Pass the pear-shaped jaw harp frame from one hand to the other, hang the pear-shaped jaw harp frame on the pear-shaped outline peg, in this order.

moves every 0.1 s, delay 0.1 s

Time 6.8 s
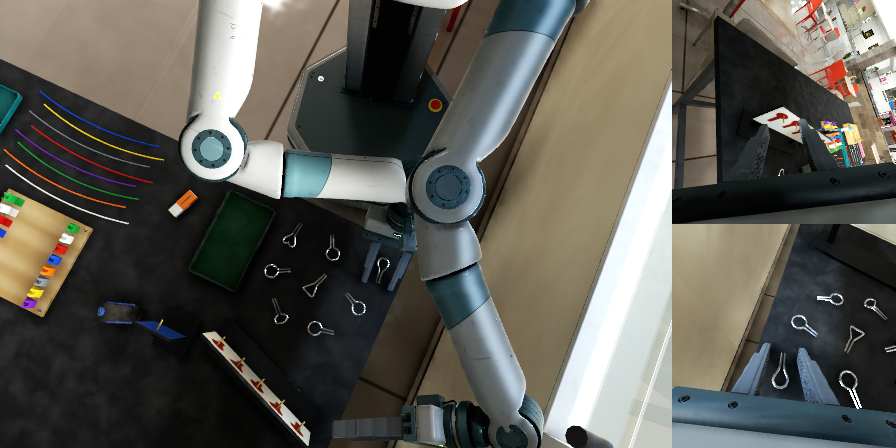C580 R523757270482580442405500530044e453687319 L504713207414548487450418527048e538669298

hold
R500502502501500499460
R500502502501500499460
R500502501501500499460
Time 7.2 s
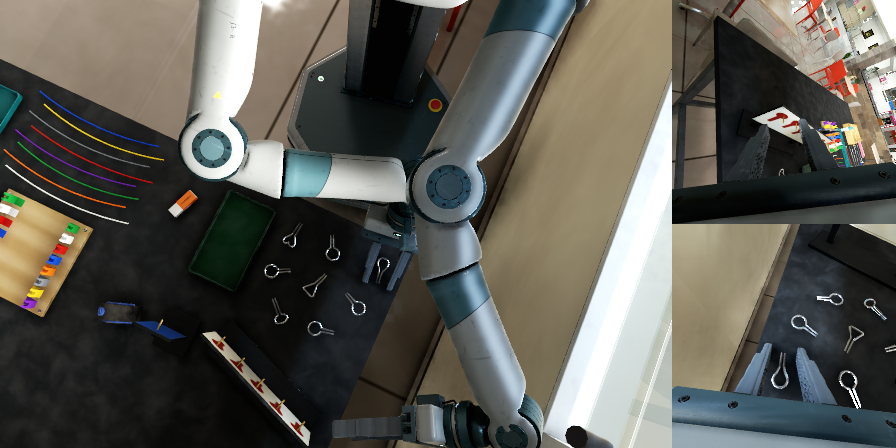C580 R523757270482580443405500530009e452687320 L504713207414549487450418527048e538669298

hold
R500500500 L500499501
R499492501
R496483501501502498500
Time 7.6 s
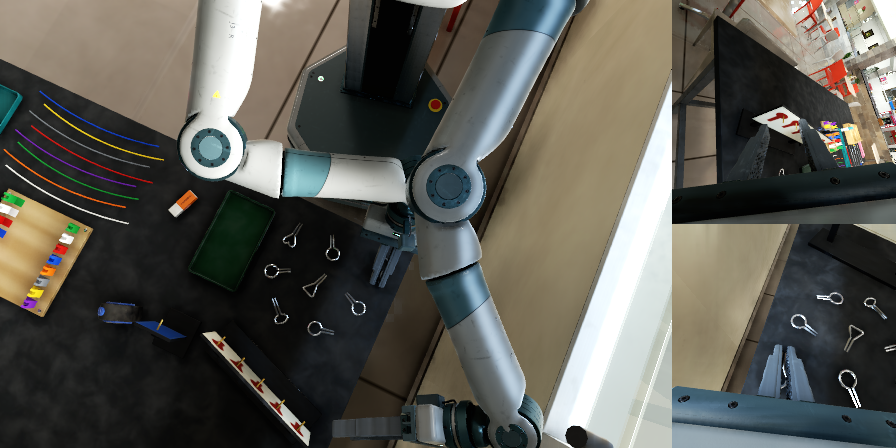C580 R523757270482580443405500530007e452687320 L504713207414549487450418527048e538669298

R486480503504505493500
R475485505507509487500 L500498502
R467491504509512483500
R464493501510513482500
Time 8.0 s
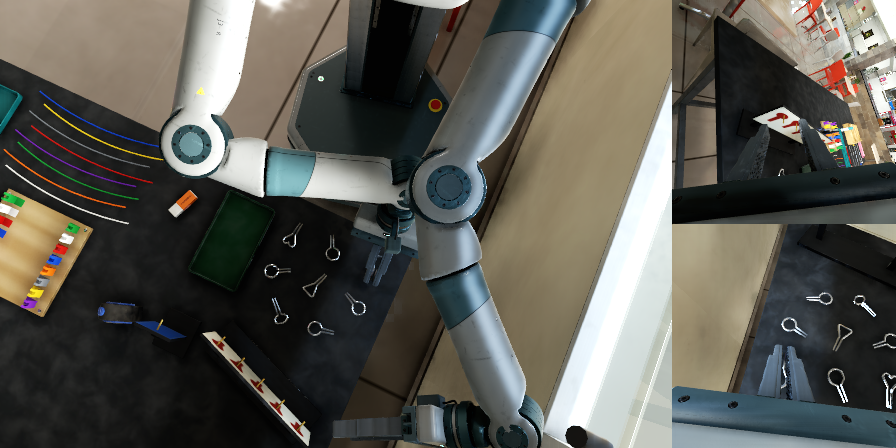C580 R516752271487586450408509539007e442686322 L504713207414548487450418527048e538669298

R466492498510513481500
R470491497509512482500
R480492497506508487500e471498512 Le506510499
Le508518499
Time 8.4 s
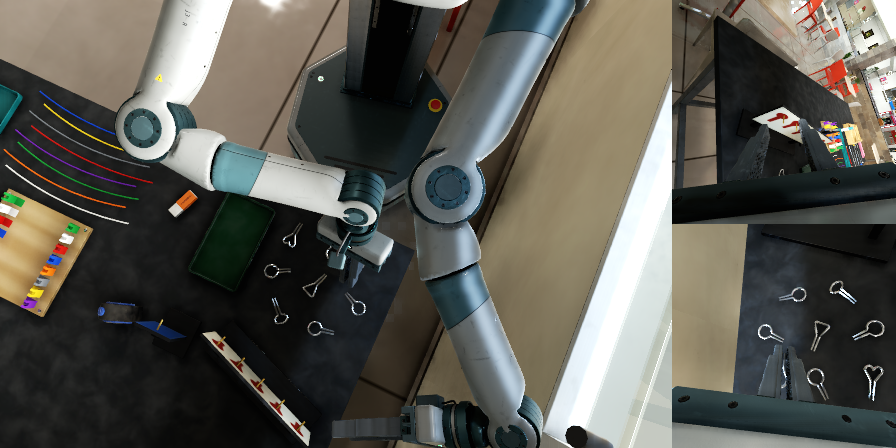C580 R506749270500592461418522553007e427687328 L504713207414549487450418527048e538669298

R498498500 Le510525500
Le512526500
Le513526501
Le515525500
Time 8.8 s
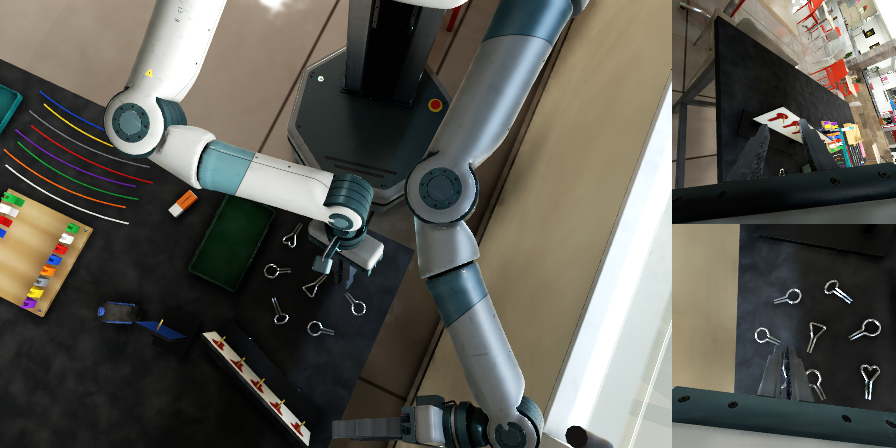C580 R505749270501592461419523553007e426686328 L504713207414549487449418527048e540677299

Le516524500
Le517523499
Le518522499
Le520521499
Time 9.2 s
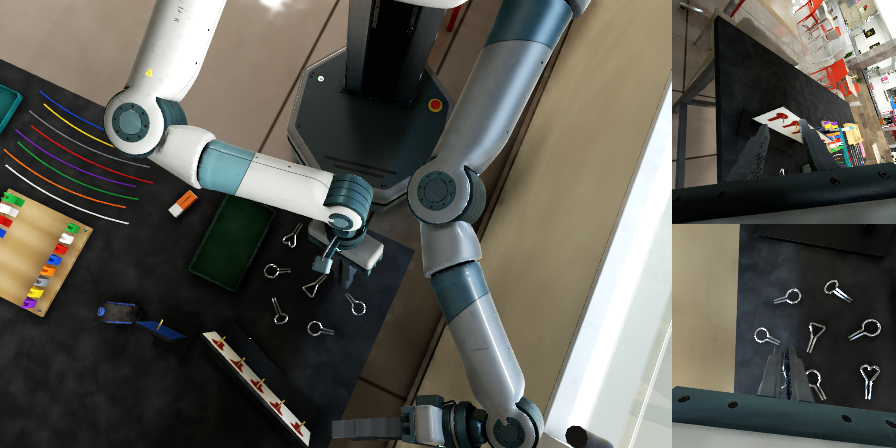C580 R505749270501592461419523553007e426686328 L504713207414549487449418526048e544686300

Le521519498
Le523519498
Le523517498
Le525516497
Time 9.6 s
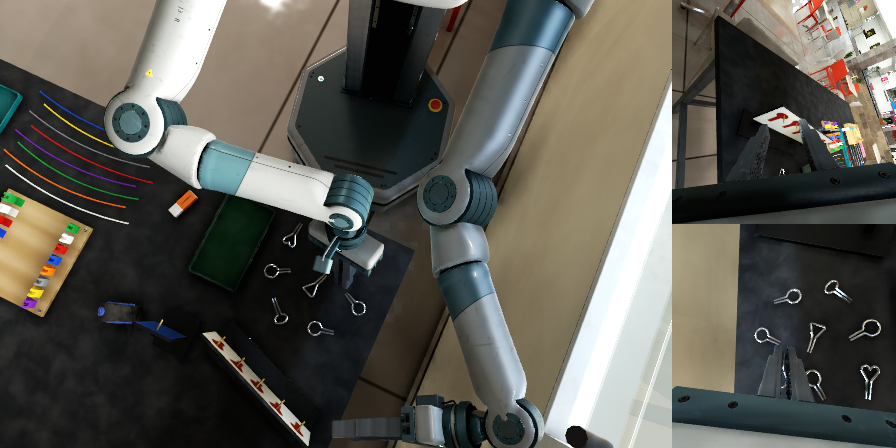C580 R505749270501592461419523553007e426686328 L504713207414549487449418526048e550693300

Le525514497
Le526512496
Le527511496
Le528509495
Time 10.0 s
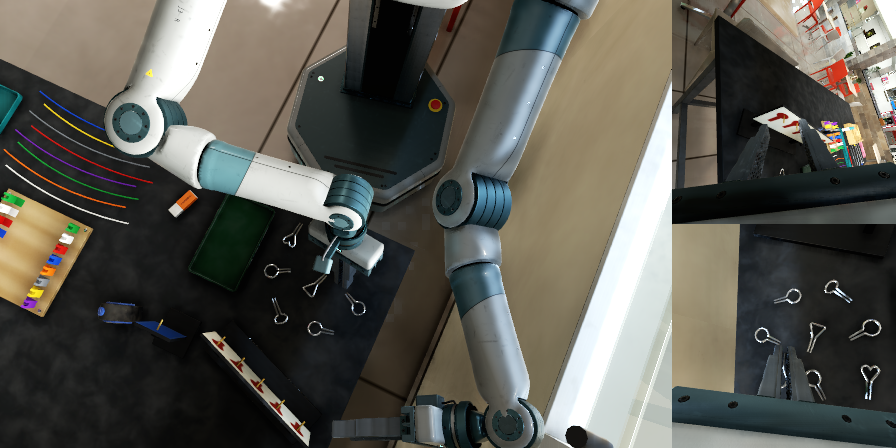C580 R505749270501592461419523553007e426686328 L504713207414549487449418526048e558698300

Le528507495
Le529505495
Le529503494
Le529501494
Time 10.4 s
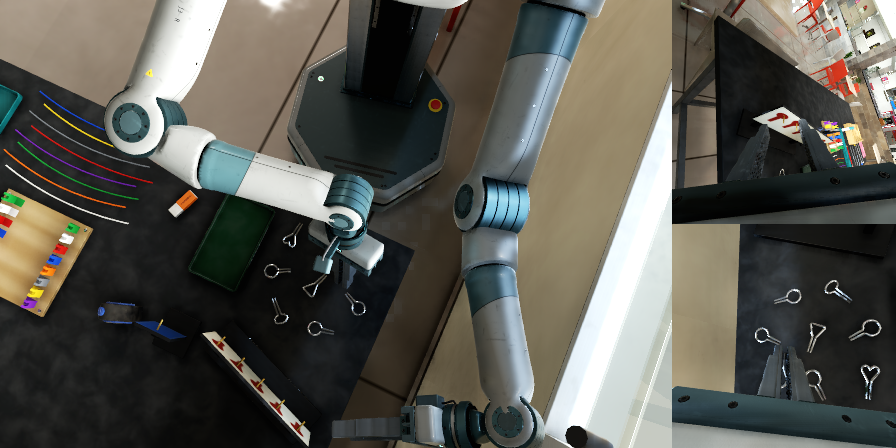C580 R505749270501592461419523553007e426686328 L504713207414549487449418527048e568701299

Le529499494
R498498500501502499500 L500498504498501500500e527500495
R492494497504505494500 L501499511493505498500e521503498
R486490493507509488500 L501499519487509495500
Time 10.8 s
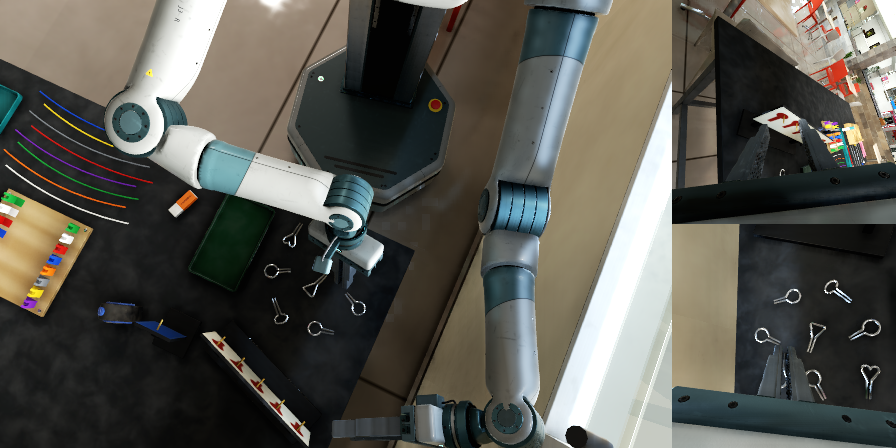C580 R505749269501593463420524555007e426686328 L504713208414550487449419529048e577702298

R483486489509511483500 L501497527483512493500
R483484486510513481500 L499495533481513493500
R485481484510513481500 L499494537481514492500
R486479482510513481500 L499493538482514493500
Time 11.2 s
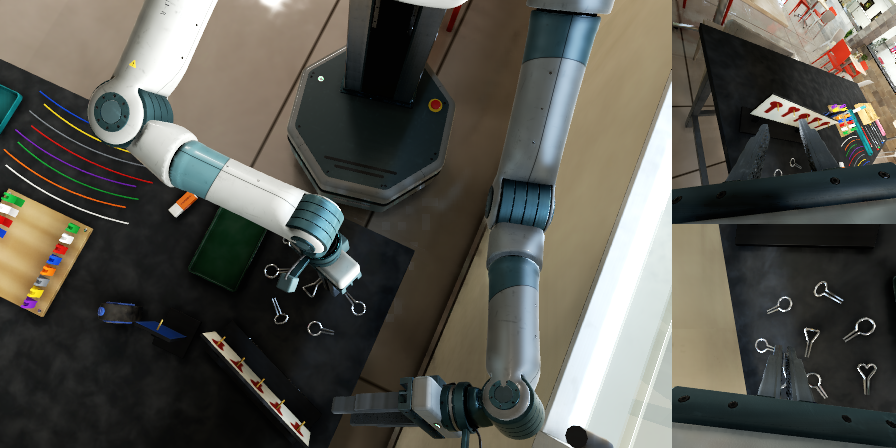C580 R499744265516595472434531569007e419685332 L504712218417554487448432552048e580709302

R487478481510513481500 L499492538482514492500
R487477481510513481500 L499492538482514493500
R488476481510513481500 L499491538481514492500
R489476481509513481500 L499492537482514492500
